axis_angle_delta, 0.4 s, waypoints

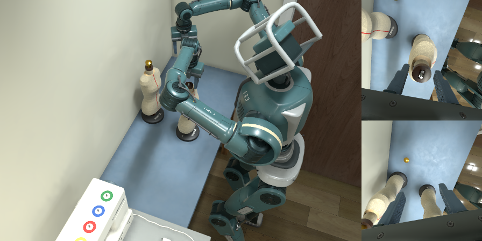R 474 -275 358, -1 -1 -100, -89 -45 2, 66. L 388 -101 338, 0 0 -100, -100 -2 0, 49. Base. Camera 14 1032 1567, 21 -59 -78, -94 -34 0

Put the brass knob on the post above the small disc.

right position: 0.0 0.0 0.0
left position: 0.0 0.2 1.6; rotation: 0.18 0.98 0.01 0.1
base: 0.0 0.0 0.0
